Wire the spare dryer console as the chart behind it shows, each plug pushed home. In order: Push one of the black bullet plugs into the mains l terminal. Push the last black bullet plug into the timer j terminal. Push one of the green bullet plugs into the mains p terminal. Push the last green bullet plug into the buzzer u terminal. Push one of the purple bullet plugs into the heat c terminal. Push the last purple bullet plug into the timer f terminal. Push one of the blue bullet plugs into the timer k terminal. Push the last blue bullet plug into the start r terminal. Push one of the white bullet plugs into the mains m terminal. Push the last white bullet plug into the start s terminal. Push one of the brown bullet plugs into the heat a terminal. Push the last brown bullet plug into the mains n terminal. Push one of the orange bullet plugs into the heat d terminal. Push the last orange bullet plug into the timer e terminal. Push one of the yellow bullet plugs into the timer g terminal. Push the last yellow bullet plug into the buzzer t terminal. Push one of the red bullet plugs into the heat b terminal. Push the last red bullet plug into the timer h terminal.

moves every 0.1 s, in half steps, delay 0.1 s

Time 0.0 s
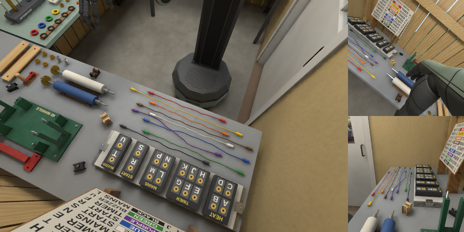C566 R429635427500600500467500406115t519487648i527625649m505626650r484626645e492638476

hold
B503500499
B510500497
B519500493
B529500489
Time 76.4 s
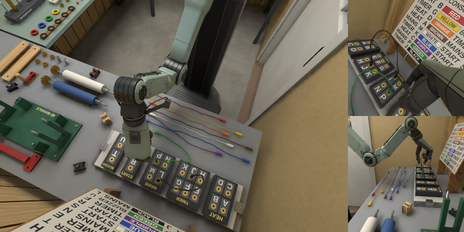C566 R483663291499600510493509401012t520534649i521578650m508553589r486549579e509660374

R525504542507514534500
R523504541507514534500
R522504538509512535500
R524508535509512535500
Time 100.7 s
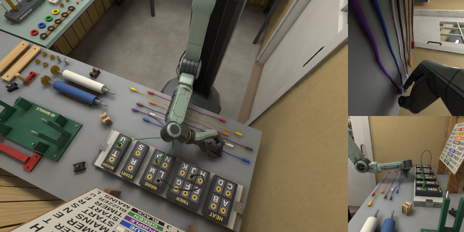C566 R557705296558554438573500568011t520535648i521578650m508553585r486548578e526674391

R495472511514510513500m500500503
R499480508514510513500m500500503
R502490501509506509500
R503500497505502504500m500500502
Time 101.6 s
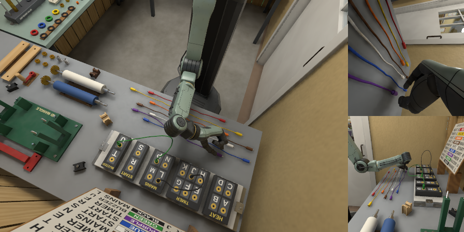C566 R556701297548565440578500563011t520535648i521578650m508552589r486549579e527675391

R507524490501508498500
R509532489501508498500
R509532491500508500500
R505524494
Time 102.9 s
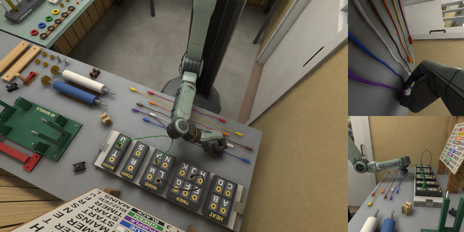C566 R558709295544564438582499558005t520540647i521575649m508552584r486549574e528676393

Rt500502500i501497499m500500496r500501497
Rt500503500i501496499m500500496r500501497
hold
Rm500501498r500501498
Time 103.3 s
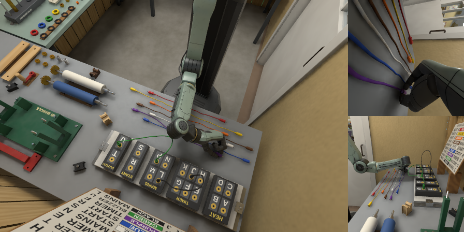C566 R558709295544564438582499558003t520541648i521574649m508553579r486550571e528676393

Ri500496499
Rt500502499i500495499m500501499r500501499
R500502500
hold
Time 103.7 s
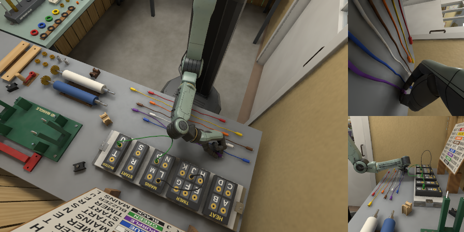C566 R558709295544564438582499558003t520542647i521573649m508554578r486551569e528676393

hold
Rt500502500
hold
hold
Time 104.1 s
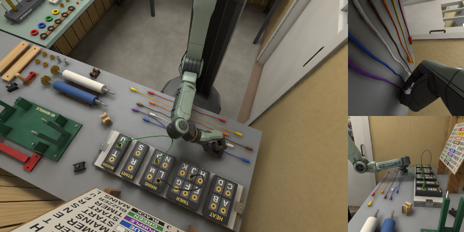C566 R558709295544564438582499558003t520542648i521573649m508554578r486551569e528676393

Rt500503499
Rt500501500i500498500
Rt500499500i500501500
hold
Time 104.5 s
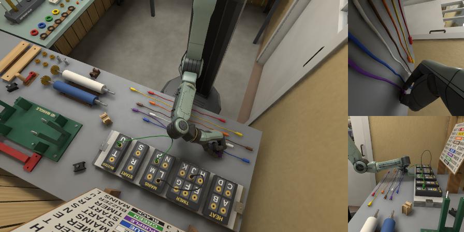C566 R558709295544564438582499558003t520542648i521573650m508554578r486551569e528676393

Rt500499500
Rt500499500i500502500
Rt500498500
Ri499503500
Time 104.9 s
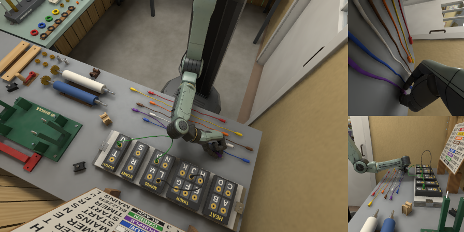C566 R558709295544564438582499558005t520540648i521574649m508554578r486551569e528676393

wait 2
R500500500i500503501
R500498500
R500496500
R500492500
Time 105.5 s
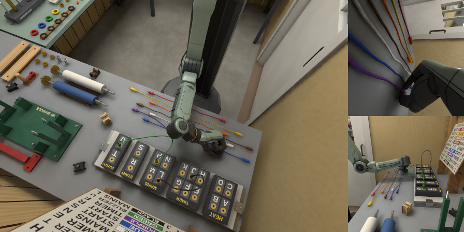C566 R558709295544565438582499558008t520539648i521577650m508554578r486551569e528676393

R501486503498502499500t500497501i500499500m500500502r500499504
R499482506496508498500t500496501m500497505r500499506
R499480513496514498500m500497506r500498508
R499480517493520497500i499500500m500498506r500499506
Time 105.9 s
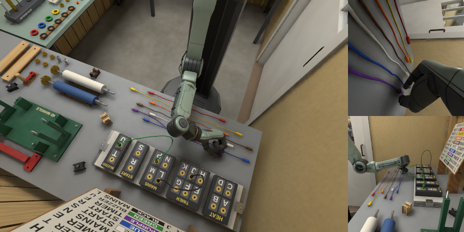C566 R558705296542563435584500554009t519536649i521577650m509552581r486550574e529678397

R498480519491528496500m500499504r500499504
R498484519491530496500t500499500m500500503
R501490513491526496500m499500503r500500501
R503496503493518497500
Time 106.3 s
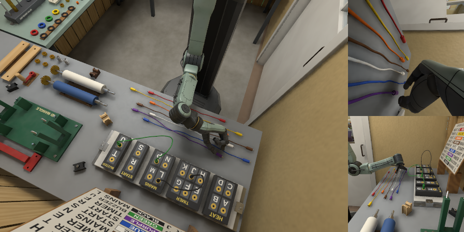C566 R557701299529558424593500536010t519535649i520577650m509550586r486548579e532682411

R502502495496510498500m500501502
R502504495
hold
Rm500501501
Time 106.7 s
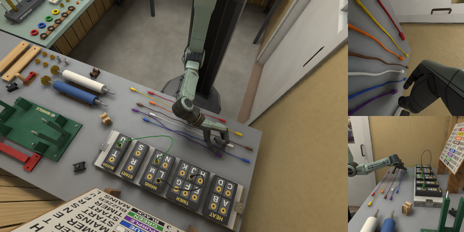C566 R557701298524556421595500530011t519535649i520577650m508551588r486549579e533683414

R500500500m499501501
hold
R499502497499496497500
R497502497499486497500
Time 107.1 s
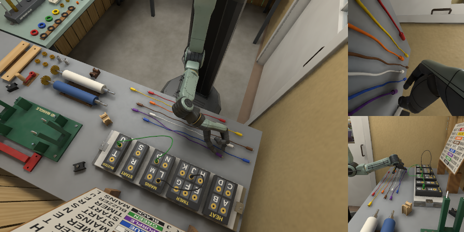C566 R557701298526556421595500531011t519535649i520577650m508552589r486549579e533682413

R494504495496476498500
R492506494496470498500
R493506492496466498500
R492506490496464498500
